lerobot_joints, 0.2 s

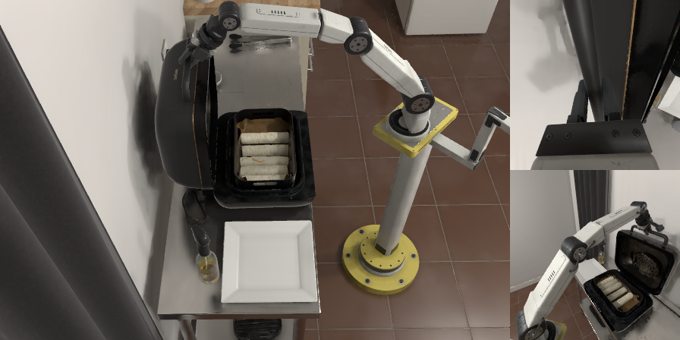R joints 40 37 42 -4 59 -85, 620 -439 466, 48 -47 -74, -53 52 -67, 18. Camera 1256 508 1368, -43 -47 -78, -71 70 -3
{"j1.pos": 39.8, "j2.pos": 37.2, "j3.pos": 42.1, "j4.pos": -3.6, "j5.pos": 58.7, "j6.pos": -85.0, "grip.pos": 26}

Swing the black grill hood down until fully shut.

{"j1.pos": 39.6, "j2.pos": 29.7, "j3.pos": 53.3, "j4.pos": -4.0, "j5.pos": 57.2, "j6.pos": -84.2, "grip.pos": 1}
